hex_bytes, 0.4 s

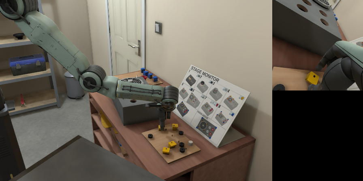R 123 696 1004, 0 100 0, 2 0 100, 24, tips 19 26 149, 20 86 150, 8 52 89, -13 48 80. Base. Camera 747, -1 45 90, 100 2 0

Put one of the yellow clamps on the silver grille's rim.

7F78008A57F17EE81BD9180082D8008007DF80280180080B8007F17FF800800800
